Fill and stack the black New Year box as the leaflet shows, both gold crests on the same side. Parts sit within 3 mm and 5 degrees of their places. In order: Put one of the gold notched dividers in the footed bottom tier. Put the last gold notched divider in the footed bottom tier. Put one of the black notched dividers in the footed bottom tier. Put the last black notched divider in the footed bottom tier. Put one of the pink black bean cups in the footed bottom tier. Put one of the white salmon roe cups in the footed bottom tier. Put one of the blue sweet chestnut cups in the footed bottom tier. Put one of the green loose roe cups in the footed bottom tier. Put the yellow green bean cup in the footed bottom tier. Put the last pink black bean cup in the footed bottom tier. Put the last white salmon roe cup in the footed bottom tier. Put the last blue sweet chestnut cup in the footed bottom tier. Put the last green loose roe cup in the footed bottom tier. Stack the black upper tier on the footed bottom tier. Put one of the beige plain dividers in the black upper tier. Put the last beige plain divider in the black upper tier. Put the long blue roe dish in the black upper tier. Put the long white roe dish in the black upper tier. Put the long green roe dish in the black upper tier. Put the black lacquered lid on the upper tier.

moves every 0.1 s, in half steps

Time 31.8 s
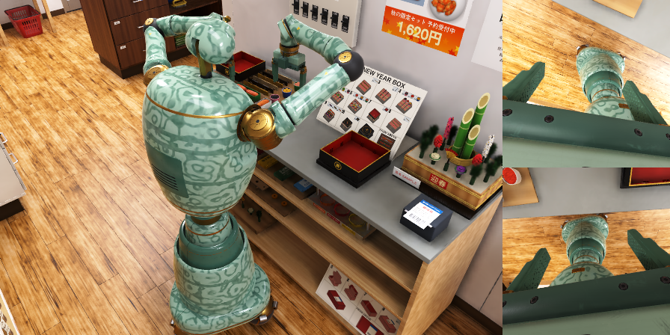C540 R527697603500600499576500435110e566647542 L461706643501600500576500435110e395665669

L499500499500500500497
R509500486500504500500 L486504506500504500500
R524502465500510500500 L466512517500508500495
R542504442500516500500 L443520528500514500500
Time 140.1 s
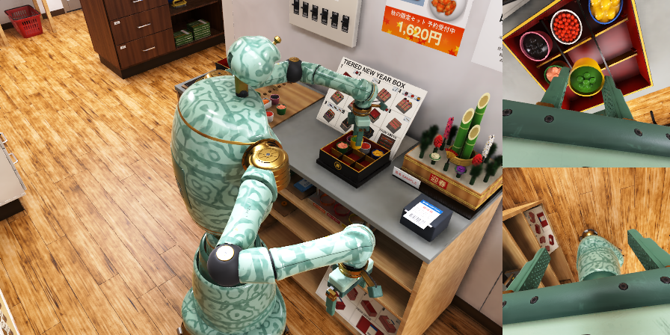C540 R552741406500600500423500436110e480690397 L593747583500600500500500400046e532690623

hold
L499518501
L497538503
L499550501
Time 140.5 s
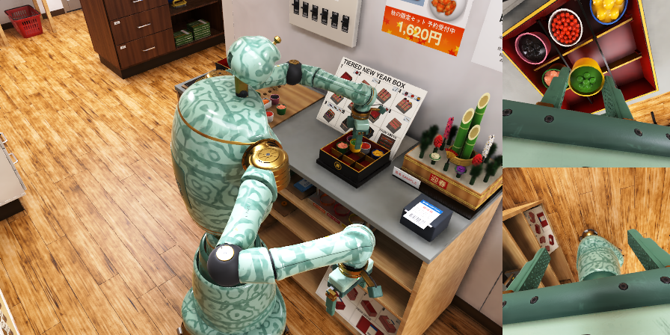C540 R552741406500600500423500436110e480690397 L593753583500600500500500400046e532693623

L500552500
L500544500
L499534501
L499526501
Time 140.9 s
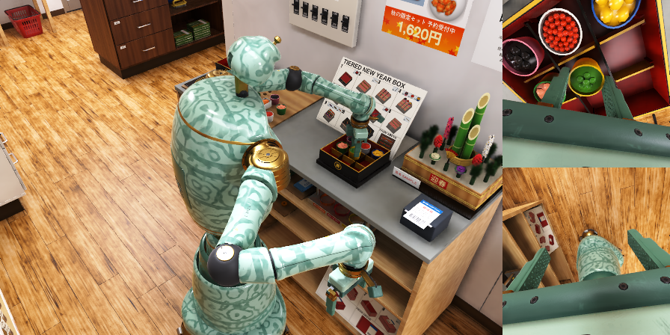C540 R552741406500600500423500436110e480690397 L593762584500600500500500400046e532699622

L499520499
L499512499
hold
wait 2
L499504501500500500510
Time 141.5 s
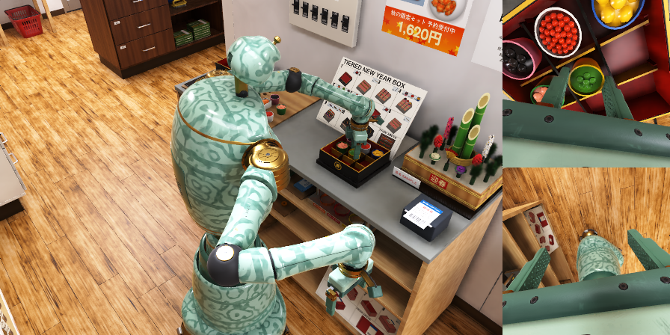C540 R552741406500600500423500436110e480690397 L593764583500600500500500400046e531700621

L499504501500500500507
hold
hold
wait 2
L500474500
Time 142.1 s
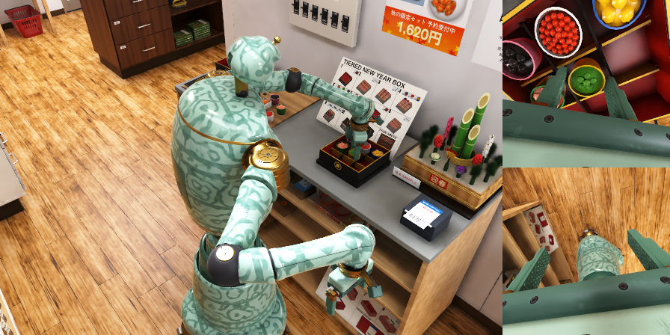C540 R552741406500600500423500436110e480690397 L593764584500600500500500400053e531700621

L497446503
L486428520500498500500
L470428541
L457452567500496500500
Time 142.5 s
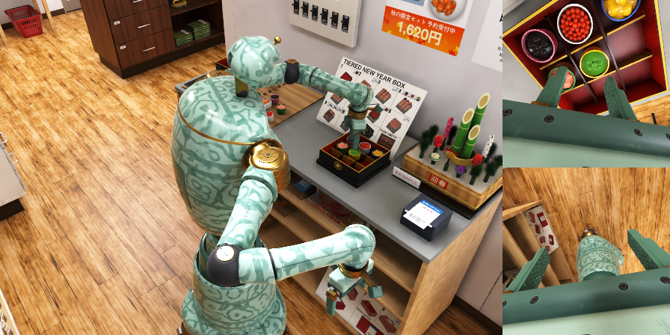C540 R552741406500600500423500436110e480690397 L590751588501600500501500400053e529692628

L447482583500494503503
L441498588500494503500
L438502591
L438502591499496501500
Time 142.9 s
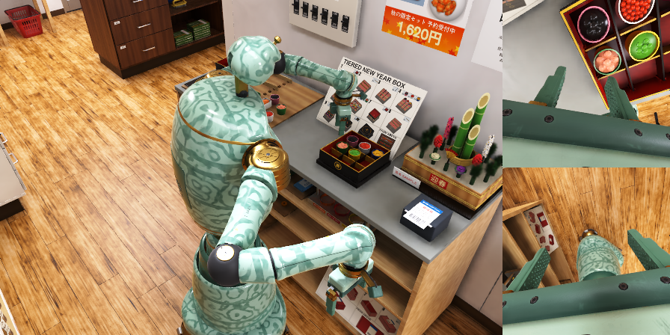C540 R552741406500600500423500436110e480690397 L578749607501600500505500400056e515691643

L440502590499494501500
L440502590501494501500
L440502593501494501503
L441502591500494503500
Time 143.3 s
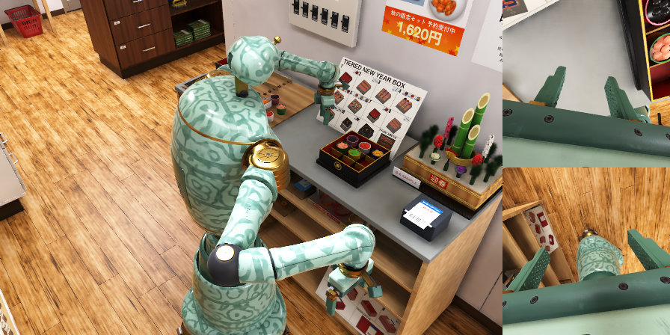C540 R552741406500600500423500436110e480690397 L565749626501600500509500400056e498691655

L441502588499494501504
L440502590500494500500
L440502590501494501500
L440502590501494501500
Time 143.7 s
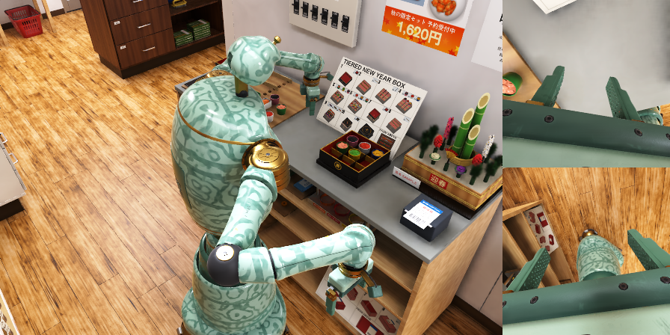C540 R552741406500600500423500436110e480690397 L554750644501600500513500401060e481690660

L442502590
L442500590500496500503
L441500588500494500500
L441502588500494500500
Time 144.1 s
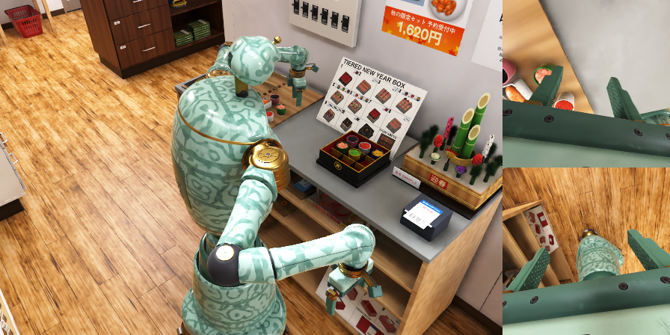C540 R552741406500600500423500436110e480690397 L539750666500600500517500401063e467690662

L442502590501494501500
L441502591501494501500
L441502591501494499500
L444500589501494499503
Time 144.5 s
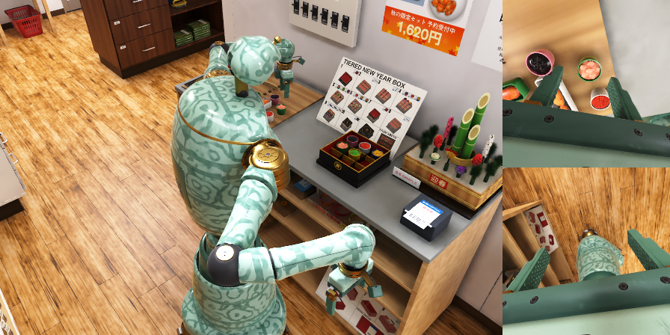C540 R552741406500600500423500436110e480690397 L527751685500600500521499402063e458689662

L444500586
L454500570501496501500
L468500551
L483500528
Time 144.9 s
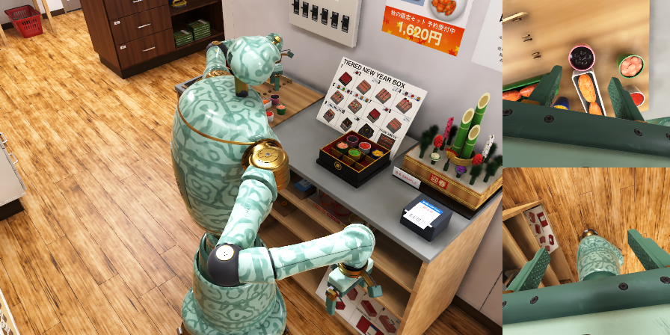C540 R551741406500600500423500436110e480690397 L517751701500600499524499403066e456689662

hold
hold
hold
hold
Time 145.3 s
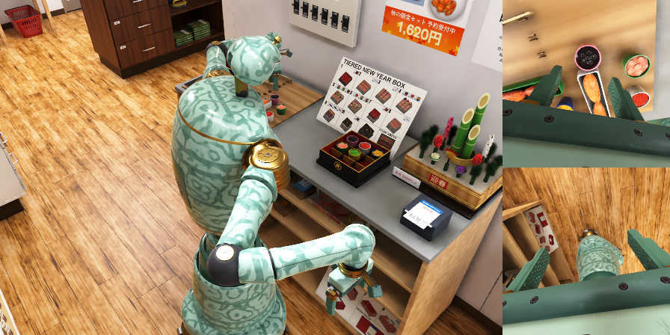C540 R552741406500600500423500436110e480690397 L516751702500600500524500403066e456689662

hold
L500500497
hold
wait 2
L500524500500498500496
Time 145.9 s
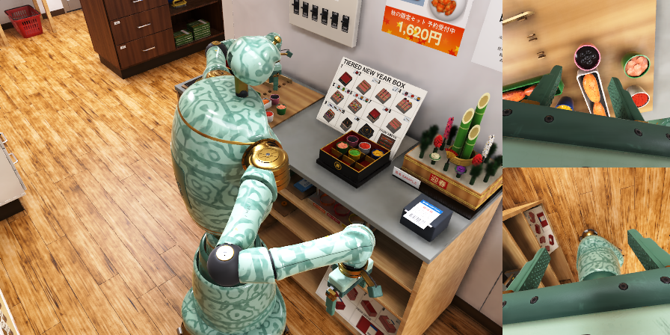C540 R552741406500600500423500436110e480690397 L516751702500600500524500403066e456689662

L503548500500498500494
L503564500
L501566501
L500552500
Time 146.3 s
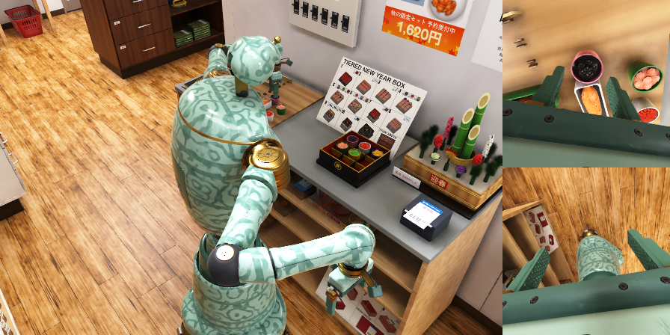C540 R552741406500600500423500436110e480690397 L516764702500600500525500403060e458692662

L500534500
L499516499
hold
hold
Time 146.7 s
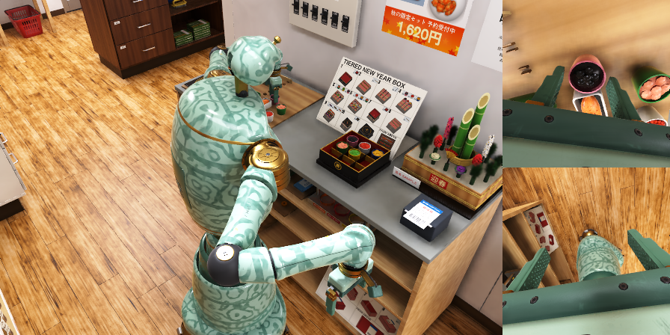C540 R552741406500600500423500436110e480690397 L516768702500600500525500403060e459693662

L500500500500500500482
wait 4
L500498500500500500495
hold
hold
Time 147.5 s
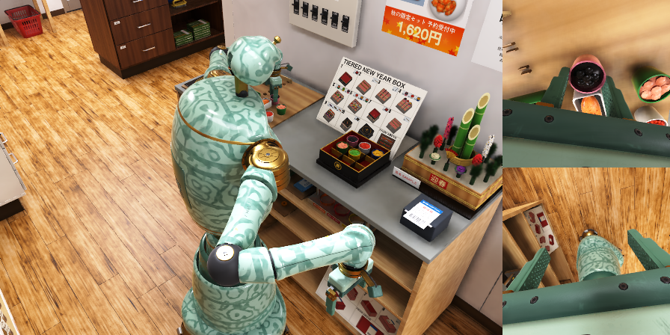C540 R552741406500600500423500436110e480690397 L516768702500600500525500403046e459693662

L500472500
L501442499
L509422483500502500500
L522418465500504500500
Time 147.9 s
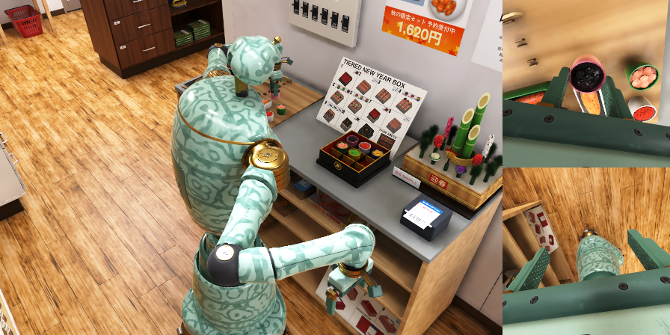C540 R551741406500600500423500436110e480690397 L517758700500600500524500403046e457691662

L539442440500508500500
L555474419497510500500
L560492407499510501500e528496503
L562496406499510501500
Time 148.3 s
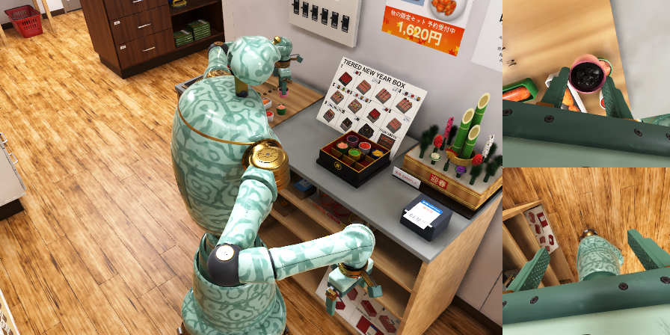C540 R552741406500600500423500436110e480690397 L528750685500600501518501402046e459689662

L560496404499510499500
L559498406499510499500
L560498407500512500500
L560498407499512501500
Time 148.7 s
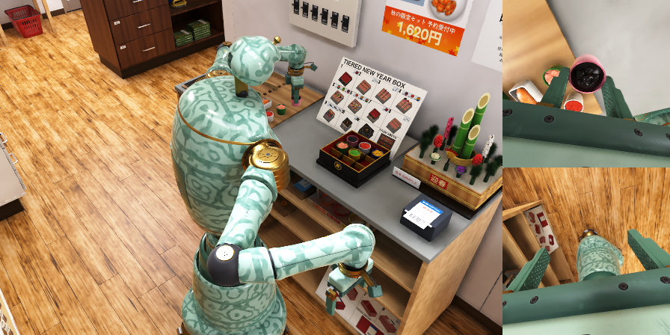C540 R551741406500600500423500436110e480690397 L541750665500600501510501401046e469690662

L562496406499510501500
L560496407499510499500
L559496409499510499500
L558496410500510500500
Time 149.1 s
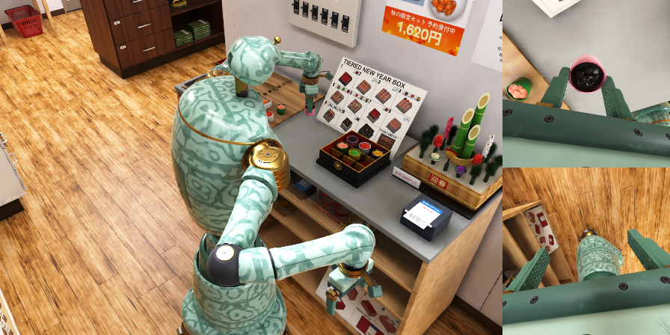C540 R552741406500600500423500436110e480690397 L554749644500600500503500400046e484691660

L560496407500510500500
L562498409499510499500
L560498410499510499500
L559496409501510499500
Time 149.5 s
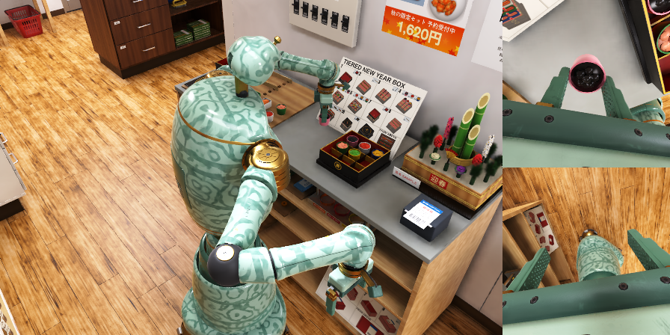C540 R552741406500600500423500436110e480690397 L566749627500600500496500400046e501692653

L559496409501510499500
L559496409499512499500
L560496410499512499500
L560496410499510499500
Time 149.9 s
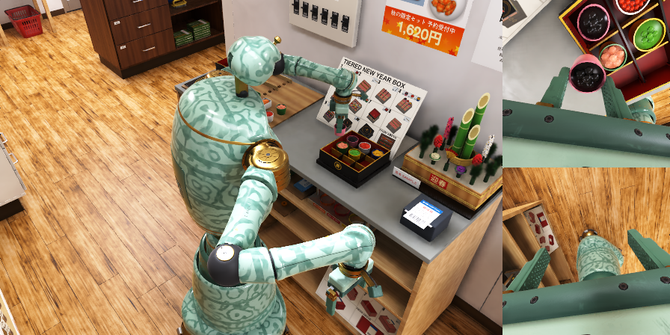C540 R552741406500600500423500436110e480690397 L579748607499600500488500401046e518692640

L560496407500510497500
L560496407500510497500
L562496409501510499500
L559496414499510499500
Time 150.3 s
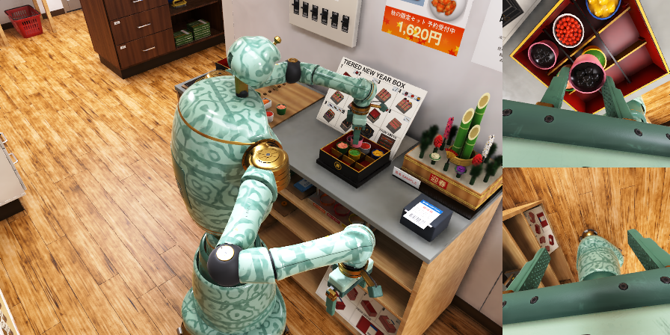C540 R552741406500600500423500436110e480690397 L594748584499600501479500402046e533692622

L549496427499508499500
L533498448500506497500
L519498473
hold
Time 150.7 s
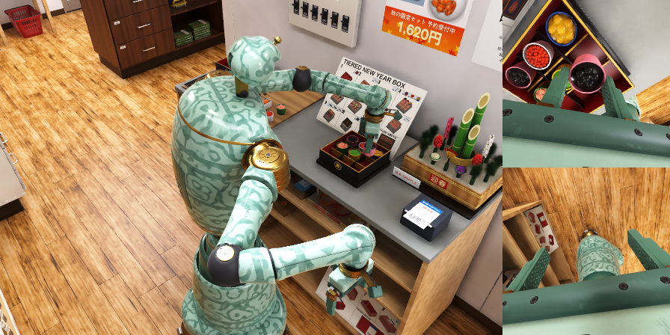C540 R552741406500600500423500436110e480690397 L602748572500600500475500403046e539692607

hold
hold
hold
hold
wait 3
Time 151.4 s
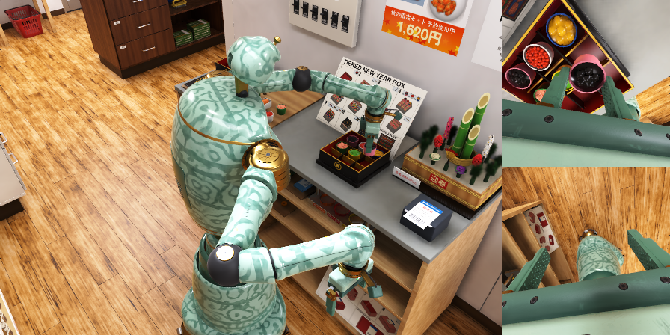C540 R552741406500600500423500436110e480690397 L602748572500600500475500403046e539692607

L500518500
L499538499
L497550500
L497550500
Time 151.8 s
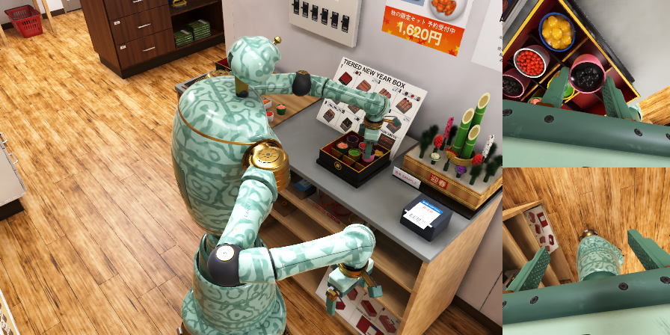C540 R552741406500600500423500436110e480690397 L602756572500600500475500403046e538696607

L499542499
L500534500
L500526500
L500520500
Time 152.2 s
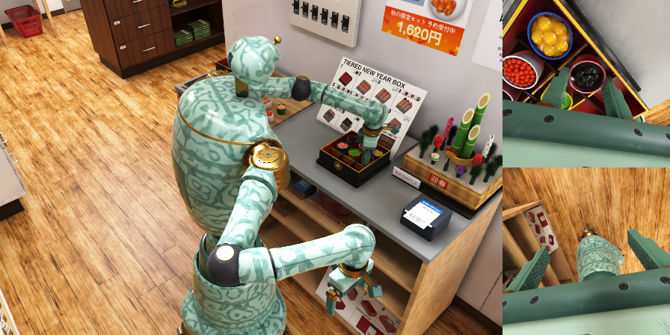C540 R552741406500600500423500436110e480690397 L602763572500600500475500403046e538701605

L500510500
hold
hold
L496502499
L497500497
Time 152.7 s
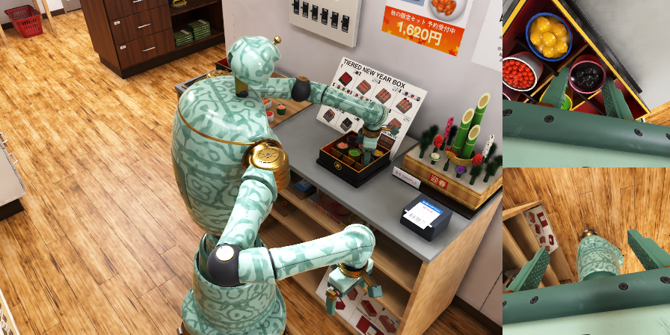C540 R552741406500600500423500436110e480690397 L602764572500600500475500403046e538701605

L497502497
L499502499499500501510
L499502499500500500505
hold
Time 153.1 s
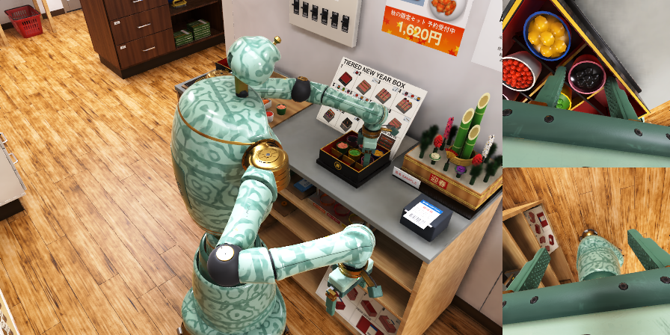C540 R552741406500600500423500436110e480690397 L602764572500600500475500403055e538701605

hold
L499500501
hold
hold
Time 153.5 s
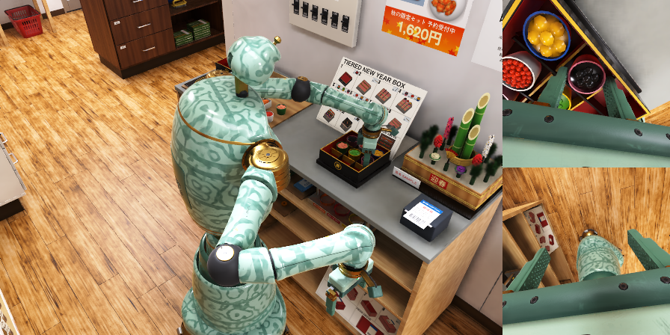C540 R552741406500600500423500436110e480690397 L602764572500600500475500403051e538701605

L499474501
L496446504
L481428518
L463428536499500501503e482454565
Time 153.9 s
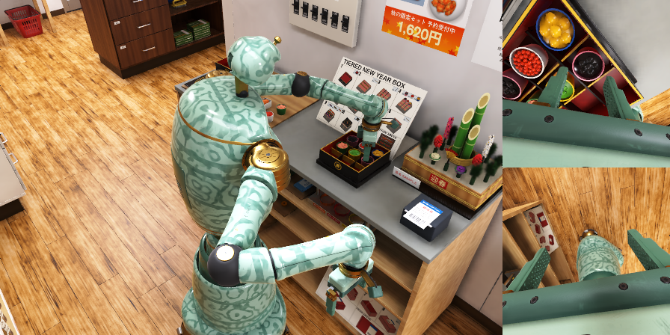C540 R552741406500600500423500436110e480690397 L600755573501600500475501403051e537697610

L444452557
L429484570500498503500
L421498577
L423500578
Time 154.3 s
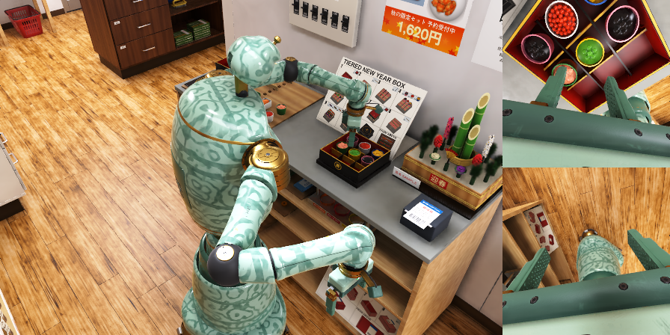C540 R552741406500600500423500436110e480690397 L586749587501600500476500403054e527692630

L421502577
L421504577500498503503
L421504577
L421502580500498503500
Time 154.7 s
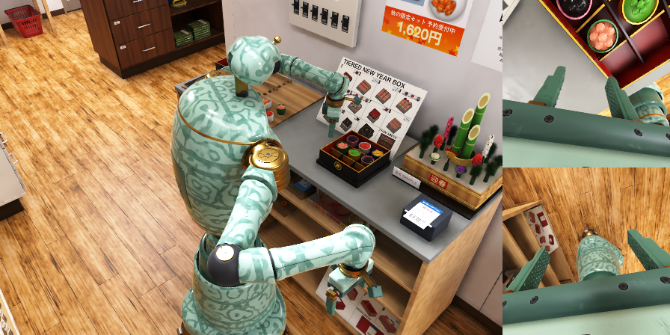C540 R552741406500600500423500436110e480690397 L570749604501600500476500403057e511692647

L423502578
L421502577500498500500
L420504578
L420502578500498503504
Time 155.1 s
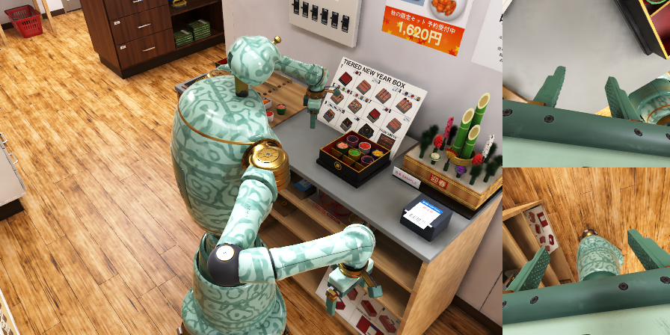C540 R552741406500600500423500436110e480690397 L553750621501600500478500403057e490691658

L423502578500498503500
L424502577
L423504578501498501500
L424502577500498500503
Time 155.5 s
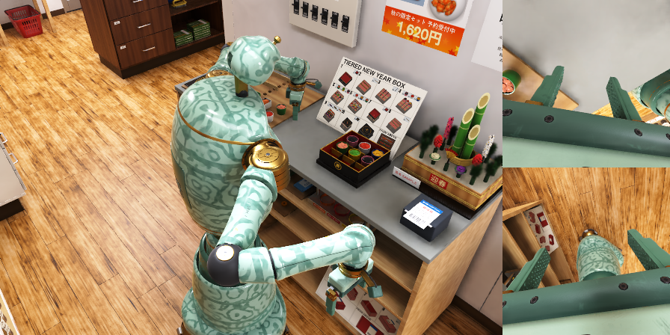C540 R552741406500600500423500436110e480690397 L537750638500600500479500402061e468690662

L421502577500498500500
L423502578
L426502576
L429500573501498501500
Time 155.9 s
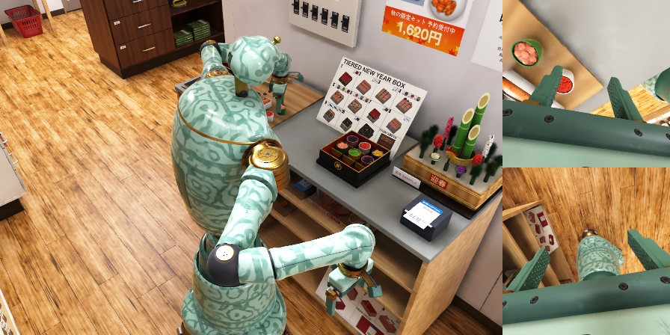C540 R552741406500600500423500436110e480690397 L520751654501600500480500402064e448687661

L440500559
L456500543500498500500
L477500525
hold
